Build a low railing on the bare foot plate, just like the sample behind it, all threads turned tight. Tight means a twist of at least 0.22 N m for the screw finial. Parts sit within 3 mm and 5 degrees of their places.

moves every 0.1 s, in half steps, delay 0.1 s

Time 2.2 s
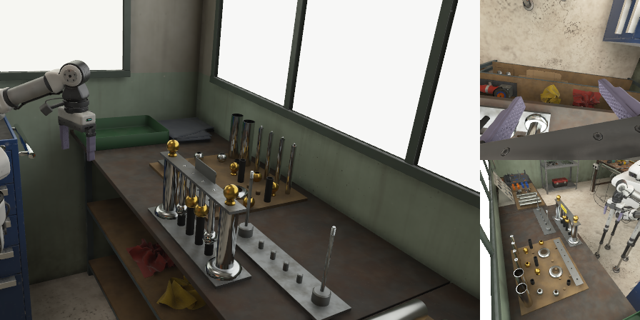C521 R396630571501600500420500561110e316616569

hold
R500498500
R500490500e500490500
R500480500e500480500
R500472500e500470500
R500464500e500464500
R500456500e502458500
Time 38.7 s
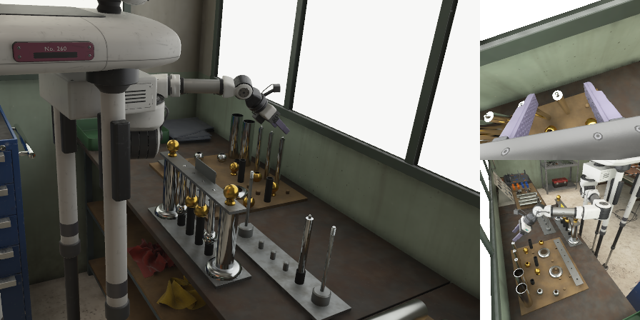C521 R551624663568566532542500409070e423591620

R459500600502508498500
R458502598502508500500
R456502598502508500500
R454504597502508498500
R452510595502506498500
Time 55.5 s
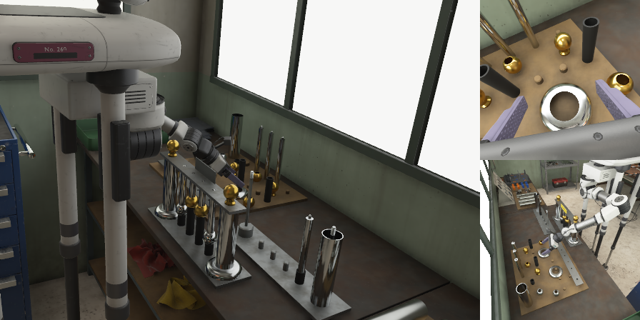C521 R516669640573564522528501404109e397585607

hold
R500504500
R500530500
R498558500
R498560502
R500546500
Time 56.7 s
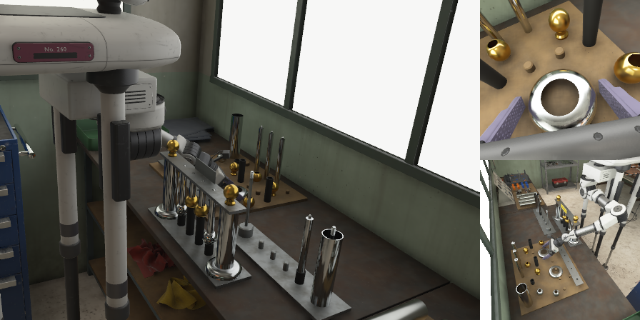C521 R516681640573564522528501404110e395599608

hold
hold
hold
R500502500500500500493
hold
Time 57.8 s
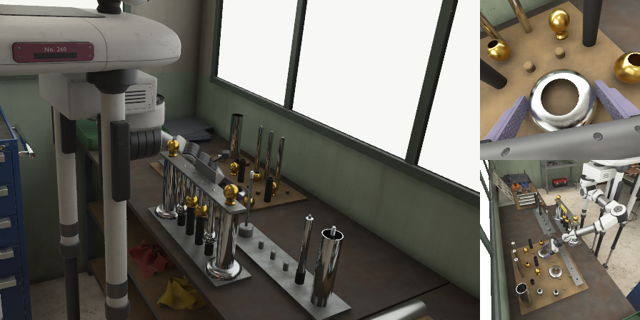C521 R515681640573564522528501404099e395599608

R514426488500498502500e508434499
R528412479500496502500e516430501
R543410467500496502500e522442504
R554418459499496504500
R565434447497496504500
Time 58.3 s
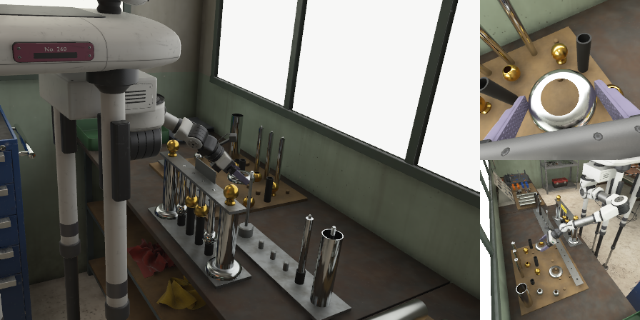C521 R521662635572565524530501405099e398584608

R572450438498496502500e548508527
R576464431500496502500e561518534
R575472426499496504500e579516535
R573474422499494504500e583512536
R570476419e592504529
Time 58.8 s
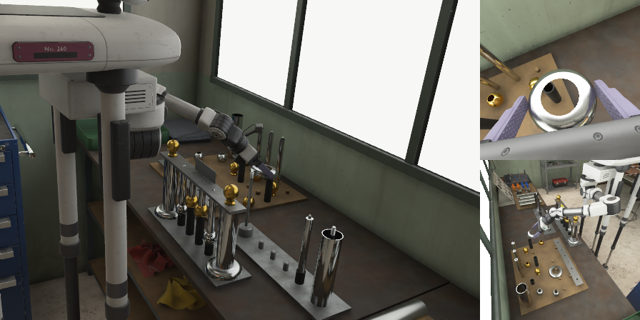C521 R540650619569568526534501406099e413584615

R566476417500496502500e599500524
R563476414497496504500e605496517
R559474411497496504500e612490508
R555476410500496502500e611486502
R551476408500496502500e613484494
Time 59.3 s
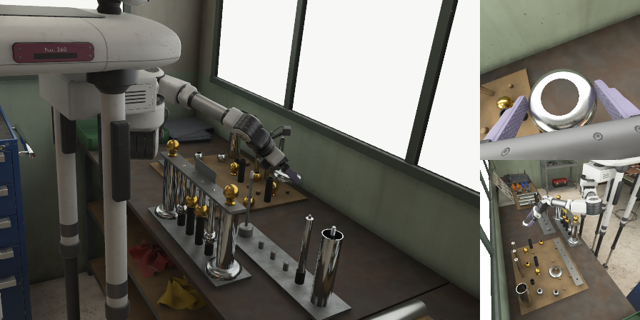C521 R557643596566570528538500408099e439584621

R548476405497496504500
R542474402497496504500
R537474399500496502500
R531476398500494502500
R527476397497494504500e606476452
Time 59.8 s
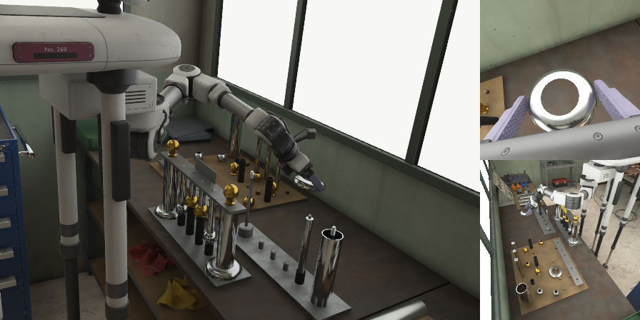C521 R569636570563572529542500409099e469580617

R523476394497496504500
R519474394499496504500
R513474395499496504500
R509476394497496504500
R503476393498496502500
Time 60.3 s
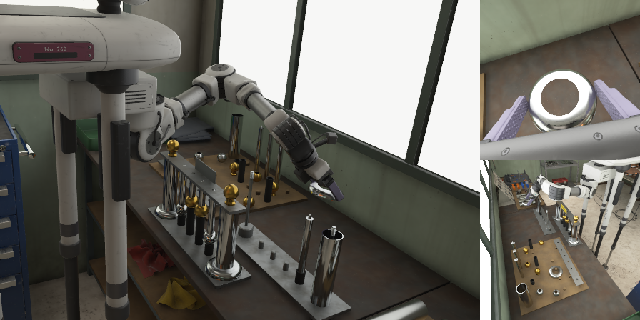C521 R575630542559574531547500411099e496574602

R499476392498496502500
R497484392497496504500
R493492393497496504500
R491504397500496502500
R487510404500496502500
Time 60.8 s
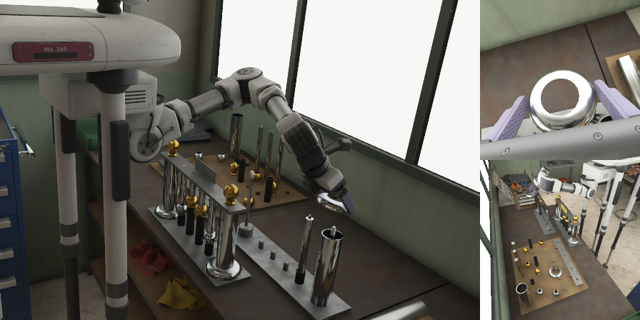C521 R574625513556577532550499414099e515572581

R487512418
R489510439498498502500
R494506466
hold
hold
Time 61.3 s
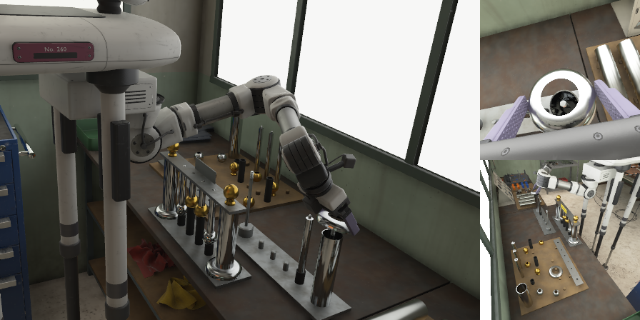C521 R571627494554578532552499415099e525573565

hold
hold
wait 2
R502500500
hold
hold
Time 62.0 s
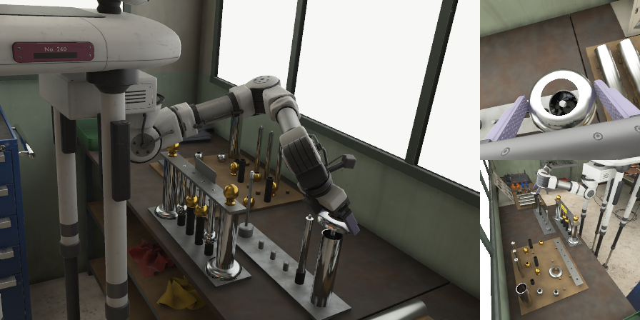C521 R572627494554578532552499415099e525573565

hold
R494530497
R491558496
R492554497
R496528497
R494510497
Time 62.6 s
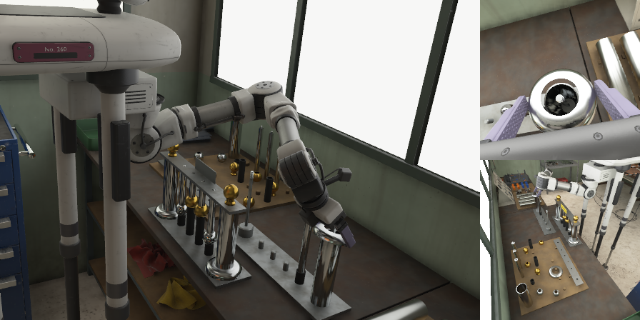C521 R571636493554578532552499415099e526577564

R491504494500500498500
R494504497506500491500
R500506500511500482500
R502510500514500478500
R504510503514500478500
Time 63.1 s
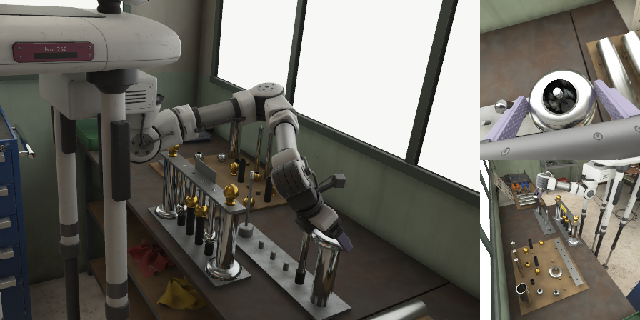C521 R570638493559573535552499415099e527577561

R502506500508500487500
R500502500503500494500
hold
hold
R500538500
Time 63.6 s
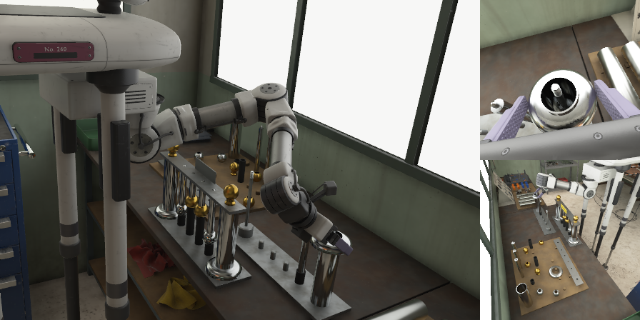C521 R570640493566563540552499415099e528576557

R500576500
R502596500
R500596500
R498598500
R500596500
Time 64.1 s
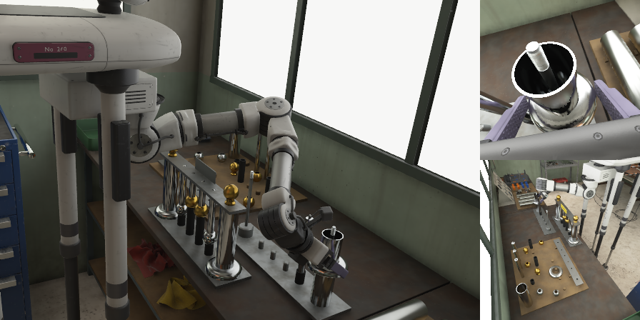C521 R570658493566563540552499415099e531587554

R500586500e508548481
R500572500e505540483
R500554500e504530491
R500538500
R500522500
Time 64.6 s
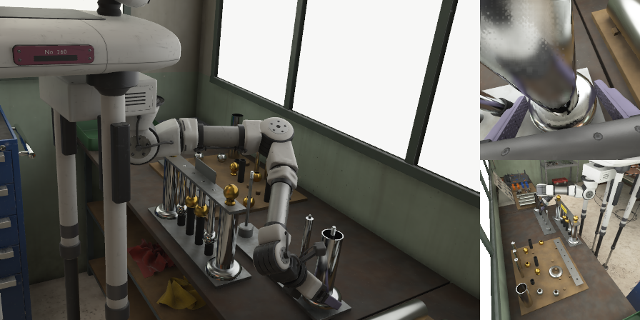C521 R570679493566563540552499415099e533599550

hold
hold
R500504500498500502511
hold
hold
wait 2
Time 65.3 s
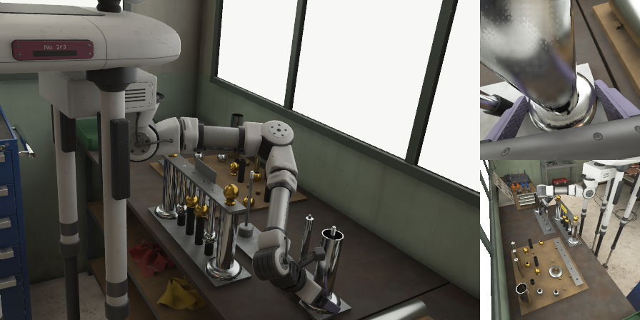C521 R570681493566563540552499415099e534601550

hold
R500498500
R500466500
R500426500
R500392500
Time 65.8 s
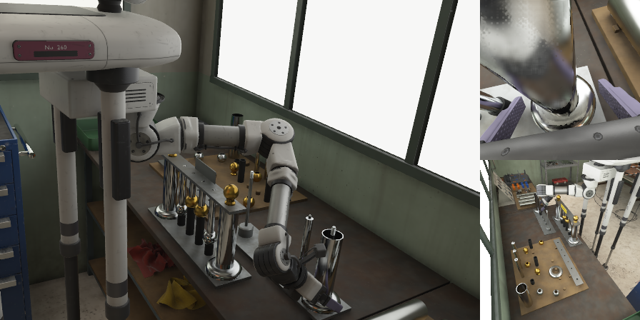C521 R570676493566564540552499415110e533599550

R500374500e487422518
R502368500
R500366500
R500364502
R501368508
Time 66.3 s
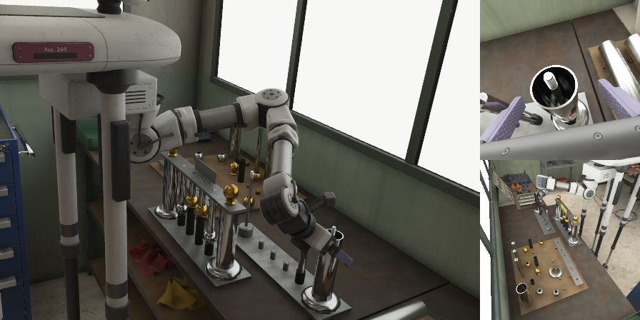C521 R570643493566564539552499415110e530580556

R504384535500498500500
R507408570500496500500
R511454604500496500500
R512496624500496502500
R508518634500496502500
